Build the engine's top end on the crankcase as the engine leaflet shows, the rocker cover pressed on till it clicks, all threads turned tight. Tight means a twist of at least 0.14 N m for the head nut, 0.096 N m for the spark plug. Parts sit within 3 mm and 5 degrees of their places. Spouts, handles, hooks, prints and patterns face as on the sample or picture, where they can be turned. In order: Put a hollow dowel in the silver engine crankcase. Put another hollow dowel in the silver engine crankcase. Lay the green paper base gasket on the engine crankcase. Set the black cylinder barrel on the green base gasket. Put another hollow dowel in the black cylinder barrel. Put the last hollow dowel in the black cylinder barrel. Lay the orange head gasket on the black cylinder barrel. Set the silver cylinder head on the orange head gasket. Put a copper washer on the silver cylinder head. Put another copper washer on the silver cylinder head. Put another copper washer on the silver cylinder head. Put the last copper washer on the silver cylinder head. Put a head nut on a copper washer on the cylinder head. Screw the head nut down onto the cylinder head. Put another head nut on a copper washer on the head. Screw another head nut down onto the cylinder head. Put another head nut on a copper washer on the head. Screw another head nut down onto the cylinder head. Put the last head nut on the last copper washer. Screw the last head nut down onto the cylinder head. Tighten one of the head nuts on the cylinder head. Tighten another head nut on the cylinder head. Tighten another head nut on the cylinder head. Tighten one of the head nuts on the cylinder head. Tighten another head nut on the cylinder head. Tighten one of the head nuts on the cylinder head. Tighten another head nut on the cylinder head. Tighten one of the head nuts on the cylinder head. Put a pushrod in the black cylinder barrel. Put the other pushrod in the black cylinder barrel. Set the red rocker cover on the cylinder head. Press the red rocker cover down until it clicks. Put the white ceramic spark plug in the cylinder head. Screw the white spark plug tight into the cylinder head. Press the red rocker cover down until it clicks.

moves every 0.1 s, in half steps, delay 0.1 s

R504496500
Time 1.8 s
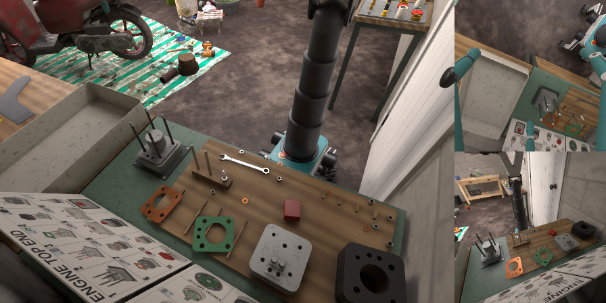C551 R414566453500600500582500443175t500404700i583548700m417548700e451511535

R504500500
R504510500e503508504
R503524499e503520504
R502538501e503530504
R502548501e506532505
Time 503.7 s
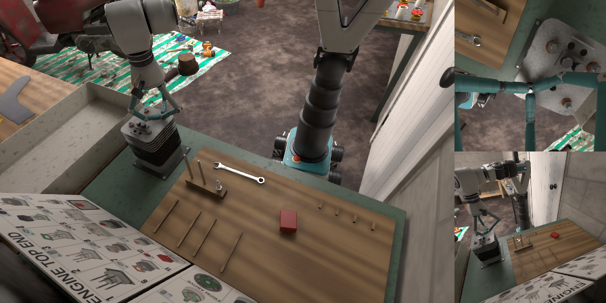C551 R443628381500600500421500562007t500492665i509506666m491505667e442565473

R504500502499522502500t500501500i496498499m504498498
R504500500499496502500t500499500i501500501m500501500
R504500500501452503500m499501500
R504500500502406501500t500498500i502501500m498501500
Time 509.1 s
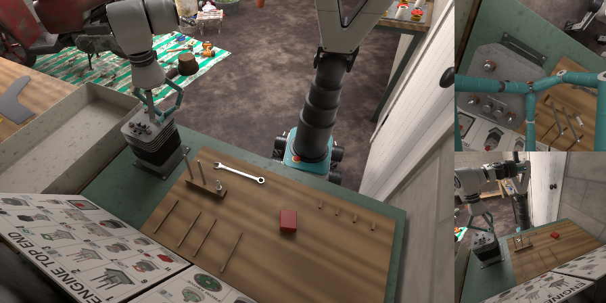C551 R443628381499600500582501443007t500492664i509505667m491506666e442565473

R504498502498648499500
R504498502498650499500
R504498502498650499500
R504498502500650500500
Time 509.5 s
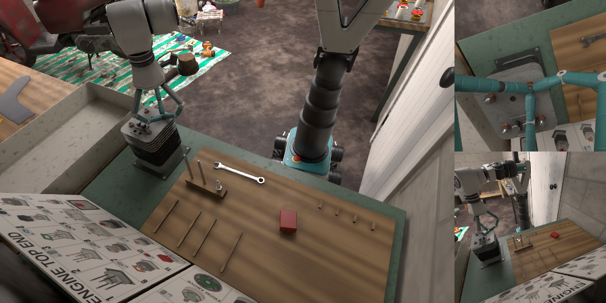C551 R443628381500600500514500401007t500492664i509505666m491506666e442565473

R504498502500648500500t500505499
R504498502500648500500
R504498502498648499500e500492504
R502500501500650500500
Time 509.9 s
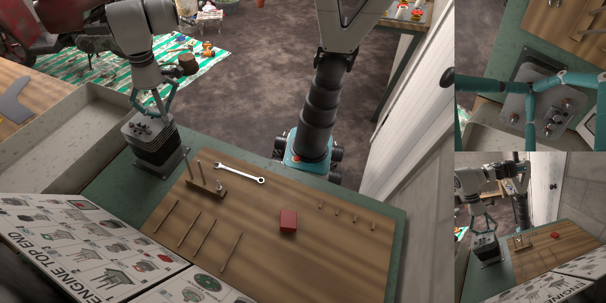C551 R443628381500600501436500423007t500492665i509506667m491506666e442566472

R502500501499650502500t500504499i485495490m513493491
R502500501499650502500
R502498501499648502500
R502498501500648500500
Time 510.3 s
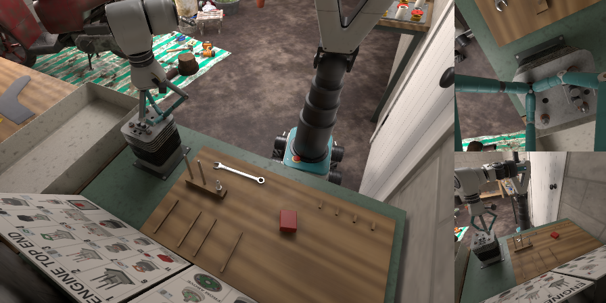C551 R443628381500600500400500496007t500492665i509505666m491506666e442565473

R502500501500650500500
R504500502500624500500
R504500502499580502500
Rt500502500i492497496m507496496
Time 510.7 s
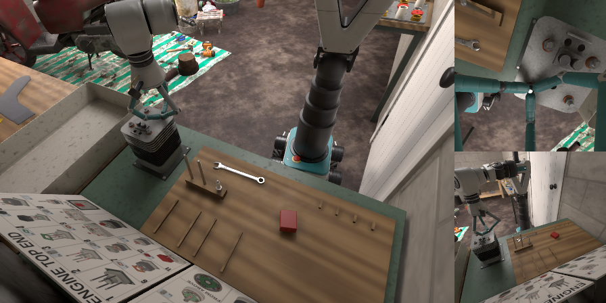C551 R443628381500600500425500566007t500492665i509506666m491506666e442566473

R504498502500512500500t500499500i499500500m501500500
R504500502500476500500i501500500m499500500
R502500501500428500500t500498500i501501500m498501500
R503500499499388502500t500497500i502502500m497502500
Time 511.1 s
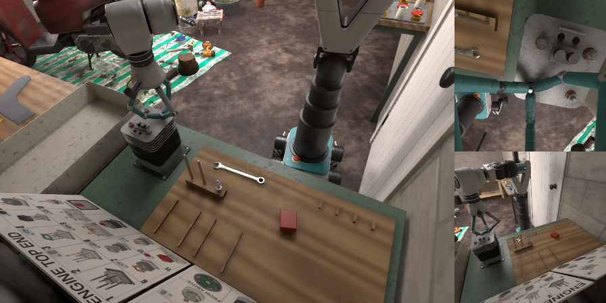C551 R443628381500600500428500569008t500491665i510506666m491505666e442566473

R503498499499364502500t500497500i503502500m497502500
R504498502500354500500t500497500
R504498502500352500500t500497501e500494500
R502496501500352500500t500497502i501500501m499500501
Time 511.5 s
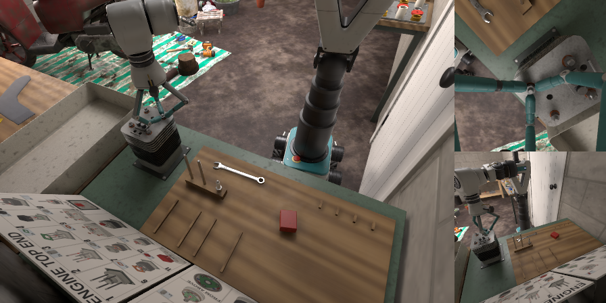C551 R443629381500600500400500502015t500488665i512508666m487508667e442566473

R502496501500352500500
R504496502500352500500
R502496501500350500500
R502496501500350500500
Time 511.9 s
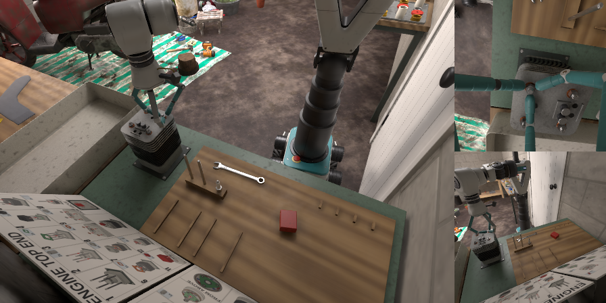C551 R443629381500600500431500428018t500485667i513508667m487508667e442565473

R502498501499352502500t500499501
R504498502499352502500
R504498502499352502500
R504496502500352500500
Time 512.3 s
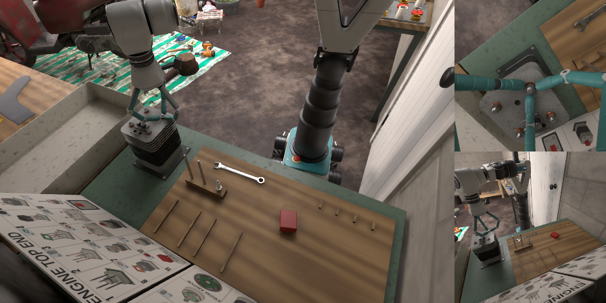C551 R443629381500600500506500400018t500484668i513508667m486507667e442566473

R504498500502350501500
R503500499502350501500e499494497
R502498501500352500500
R502496501500352500500
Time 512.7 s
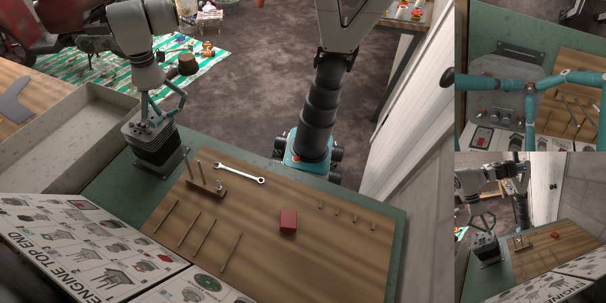C551 R443629381500600500578500438018t500484668i513508667m487507667e442566473

R502496501500352500500
R502496501500352500500
R504496502499352502500
R504498502499352502500
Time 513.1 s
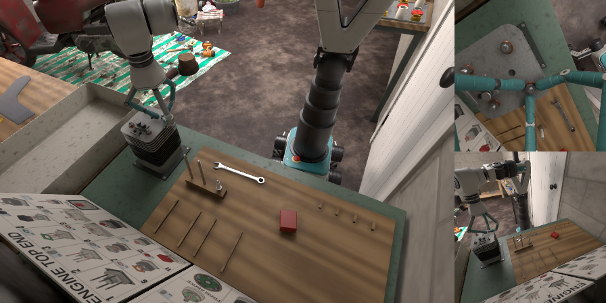C551 R443629381500600500599500515018t500484668i513508667m487507667e442565473

R504498502499350502500
R504498502500350500500
R504496502500352500500
R502496501500376500500
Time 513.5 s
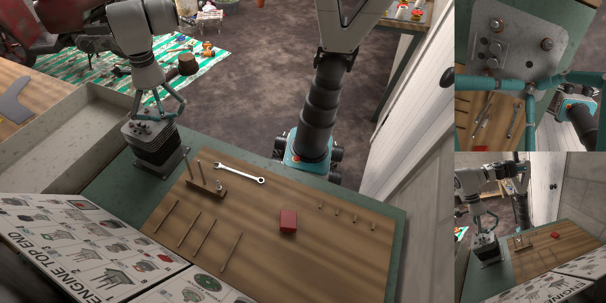C551 R443629381500600500555500583018t500484668i513508667m487507667e442565473

R502496501500420500500
hold
hold
hold
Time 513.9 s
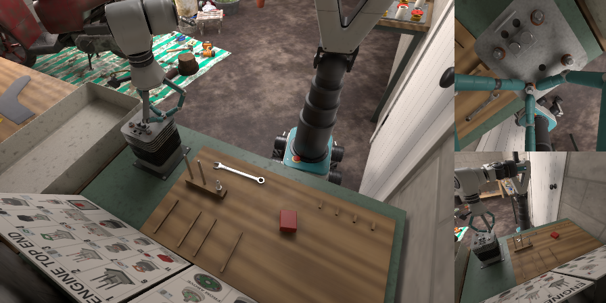C551 R443629381500600500514500599018t500484668i513508667m487507667e442566473

hold
R504500500t500503500i498498500m502499500
R504500502499508502500t500505500i496497500m504498500
R504500502500546500500t500505500m504498500
R502498501500588500500t500504500i496498500m504498500
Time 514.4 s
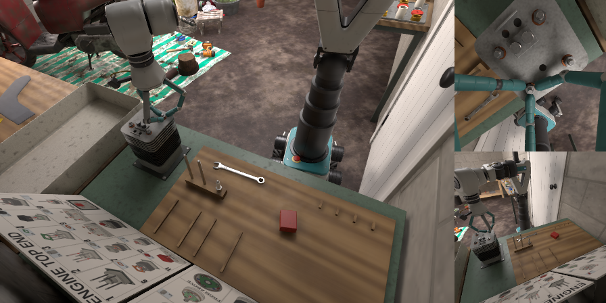C551 R443629381500600500514500599013t500487668i511506667m488506667e442566473

R502498501500622500500t500503498i497499498m503499498
R504498502500636500500t500505496i494497496m506496496e500494500
R504498502500642500500t500508493i490495493m509494493
R504496502500644500500t500509494i489494493m510493493
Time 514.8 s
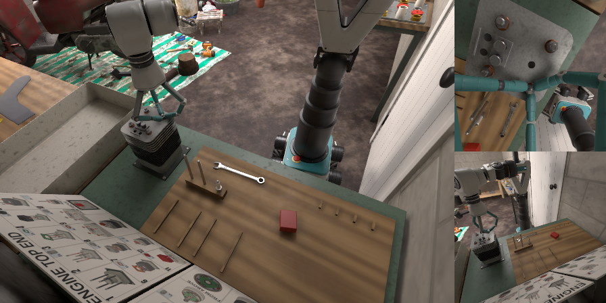C551 R443629381500600500565500576009t500489667i510505667m491506667e442566473

R504496502500644500500t500510494i488494493m511493493
R504496502500644500500t500509495
R504496502500644500500t500506498m512493492
R504498500500646500500
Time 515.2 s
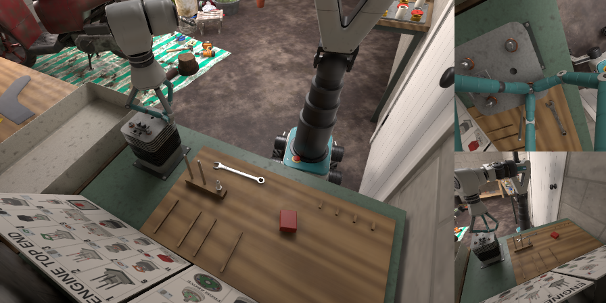C551 R443629381500600500600500506007t500492664i509505666m491505667e442565473

R504498500500646500500
R502498501500646500500
R502498501500644500500
R502498501500644500500t500505499i488494492
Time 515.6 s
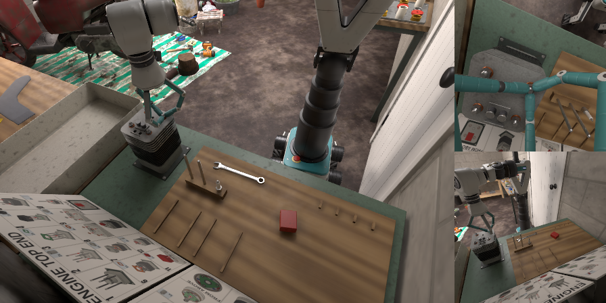C551 R443629381500600500573500432007t500492664i509505667m491505667e442566473

R502498501500644500500
R502498501500644500500e500496500
R502498501500646500500
R502500501500646500500
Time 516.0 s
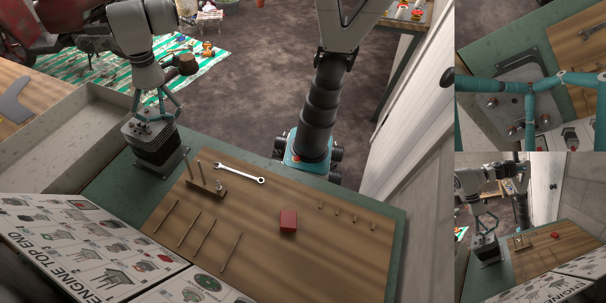C551 R443629381500600500502500400007t500492665i509505666m491505667e442566473

R504500502498646499500
R504498502498644499500
R504498502500644500500i487494491m513494491
R504498502500644500500
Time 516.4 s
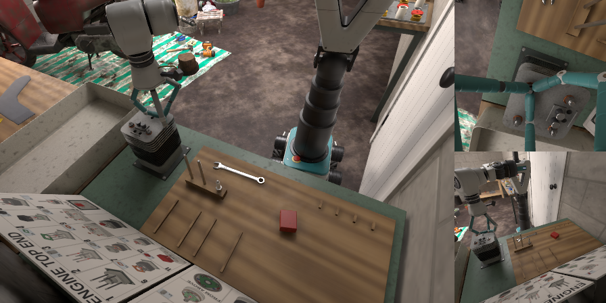C551 R443629381500600500429500430007t500492665i509505666m491505667e442566473

R504498502500644500500
R504498502499644502500
R504498502500646500500e500496504
R504498502500638500500
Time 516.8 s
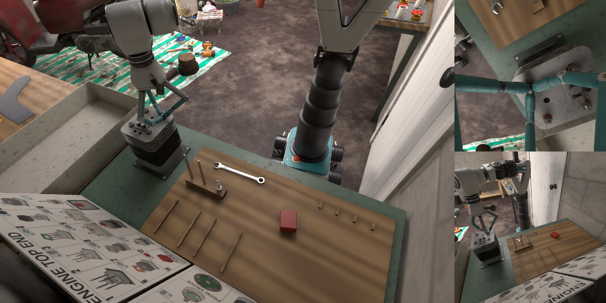C551 R443629381500600500400500503007t500492665i509505666m491505667e442566473

R504498502500600500500t500504499i486494491
R504500502500556500500t500503500i489496494m510495494
Rt500501500i496499498m503498498
R504500502499498502500t500499500i500501500m499500500
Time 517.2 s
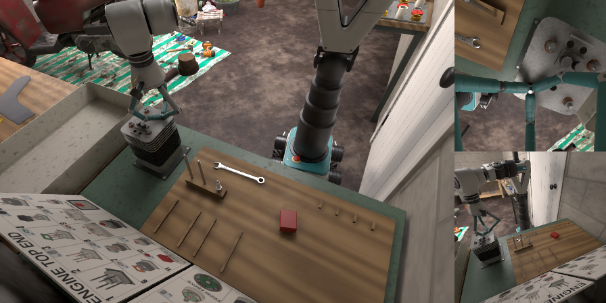C551 R443629381500600500420500560007t500492665i509505666m491506666e442566473

R504500502499454502500t500498500i501501500m498501500
R502500501499412502500t500497500i502501500
R502498501500378500500t500496500i503501500m497501500
R502498501500364500500t500497500i502501500m498501500
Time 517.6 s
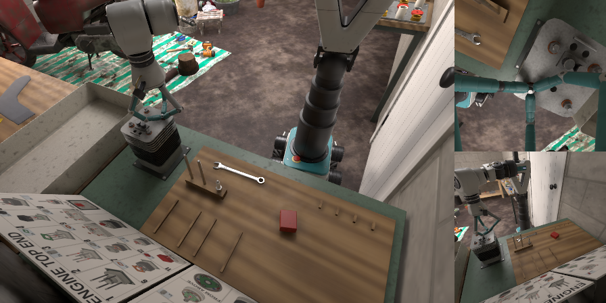C551 R443629381500600500411500546010t500490665i510506666m489506666e442566473

R504498502502360501500t500498501
R503498499500360500500i501501501m499501501
R504496500500360500500t500499501
R502496501500360500500t500499501e499492502
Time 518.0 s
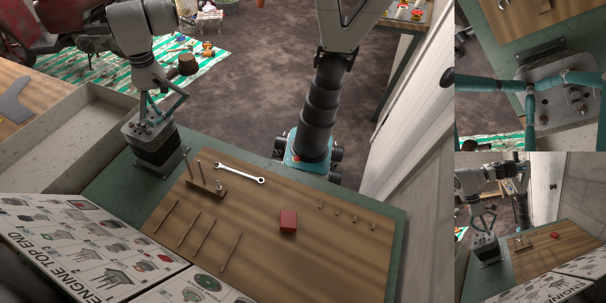C551 R443629381500600500404500471015t500487666i512507666m487507666e442566473

R502496501499360502500t500498501
R502496501499366502500
R504496502500402500500
R504498502500444500500
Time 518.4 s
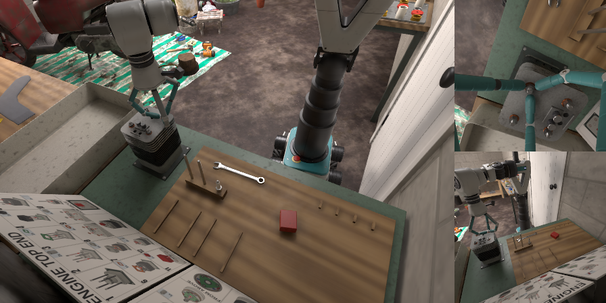C551 R443629381500600500452500412017t500485667i513507667m487508667e442565473

hold
hold
hold
hold
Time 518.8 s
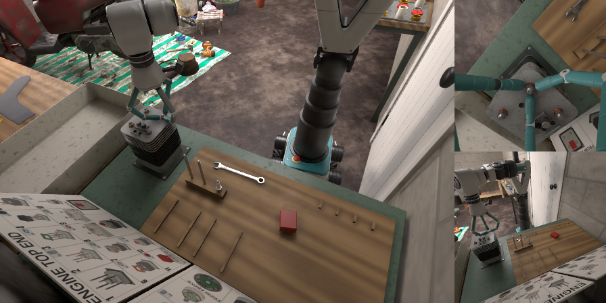C551 R443629381500600500474500403017t500485667i513507667m487508667e442565473

R502498501500490500500
R502500501500480500500
R502502501500472500500
R504502502500472500500
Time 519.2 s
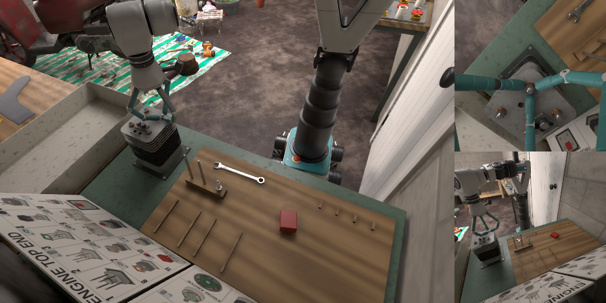C551 R443629381500600500481500402017t500485667i513507667m487508667e442565473

R504500502500478500500
hold
hold
hold
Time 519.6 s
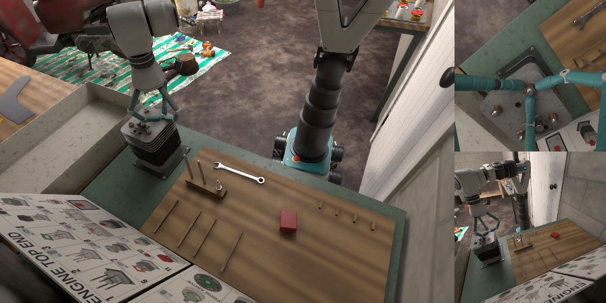C551 R443630381500600500492500400017t500485667i513507667m487508667e442565473

hold
Rt500502500i498499500m502499500
Rt500504500i496498500m504498500
hold
Rt500504501i496498501m504498501
Rt500502499i497498498m503498498
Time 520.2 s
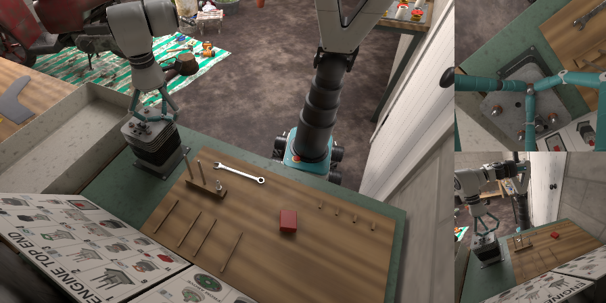C551 R443630381500600500492500400012t500488667i511506667m489506667e442565473

Rt500508495i489494493m511494493
Rt500513490i483490487m518490487
Rt500513491i482489487m519489487
R504500502500504500500t500512493m518489488
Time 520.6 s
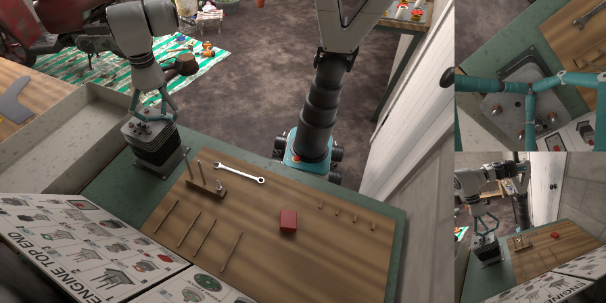C551 R443629381500600500492500400007t500492664i509505666m491506666e442565473

R502498501500522500500t500511494
R502500501500542500500
R502500501500558500500
R502500501500566500500
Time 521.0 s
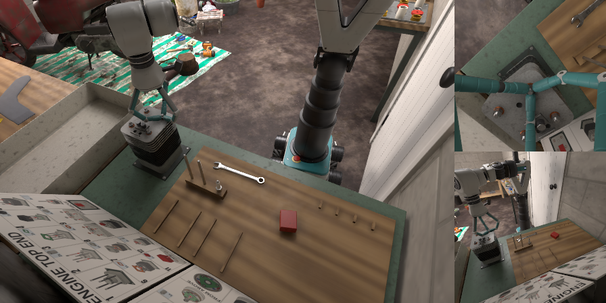C551 R443629381500600500483500401007t500492664i509506666m491506667e442565473

R502500501500568500500
R502500501500570500500
R502500501500570500500
R502500501500566500500
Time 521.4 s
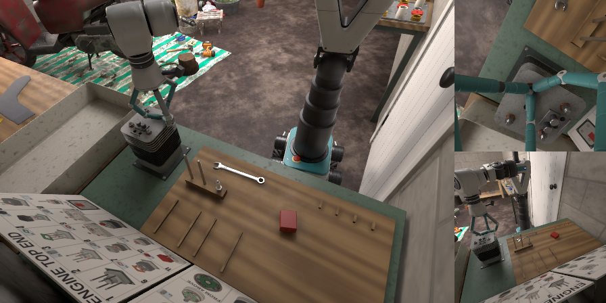C551 R443629381500600500449500414007t500492664i509506666m491506667e442565473

R502500501500550500500
hold
hold
Rt500510495i481490487m518489487
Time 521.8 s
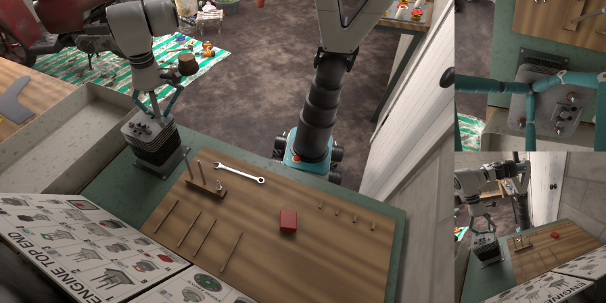C551 R443629381500600500426500432007t500492664i509505666m491506667e442566473

hold
hold
Rt500505498i490494494m510494494
Rt500499500i499500500m501500500
